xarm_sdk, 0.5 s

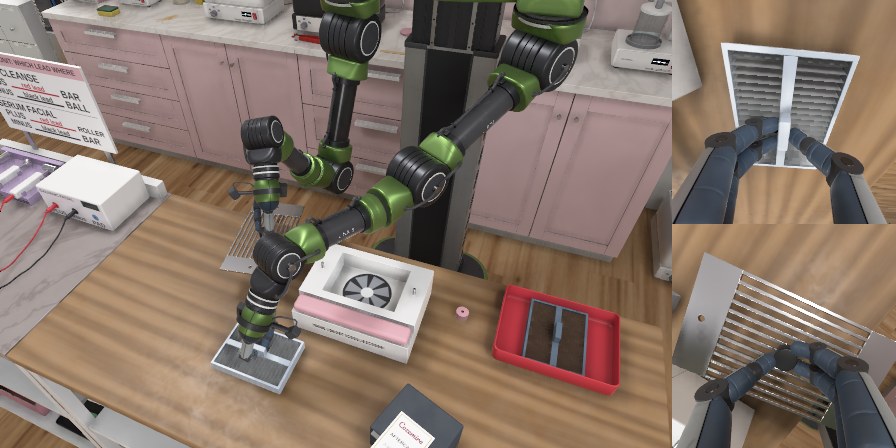R 496 -284 100, 12 -15 -98, -75 -66 0, 15, tips 0 -17 144, 12 16 146, -12 15 145. L 756 -162 42, 0 -21 -98, 100 1 0, 7, tips 0 12 146, 12 -13 147, -12 -12 147. Base. Camera 1162 241 887, -65 -32 -69, -40 91 -5
right.set_servo_cartesian([496.5, -283.9, 100.0, 179.7, -11.0, -48.9])
right.set_gripper_position(101)
right.move_thumb(0.0, -16.7, 144.1)
right.move_index(11.5, 15.5, 145.7)
right.move_middle(-11.5, 15.1, 145.3)
left.set_servo_cartesian([756.5, -162.0, 42.1, 179.9, 11.9, 90.3])
left.set_gripper_position(49)
left.move_thumb(0.0, 11.8, 145.9)
left.move_index(11.5, -12.7, 146.8)
left.move_middle(-11.5, -12.4, 147.2)
base.move(0.0, 0.0, 0.0)

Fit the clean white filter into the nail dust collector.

right.set_servo_cartesian([496.4, -283.9, 100.6, 179.7, -11.0, -48.9])
right.set_gripper_position(0)
right.move_thumb(0.0, 2.8, 135.7)
right.move_index(11.5, -4.8, 136.2)
right.move_middle(-11.5, -3.2, 136.8)
left.set_servo_cartesian([756.0, -161.9, 73.2, 179.8, 12.0, 90.3])
left.set_gripper_position(0)
left.move_thumb(0.0, -1.7, 139.4)
left.move_index(11.5, -1.1, 142.0)
left.move_middle(-11.5, -0.2, 141.7)
base.move(0.2, -0.1, 0.0)
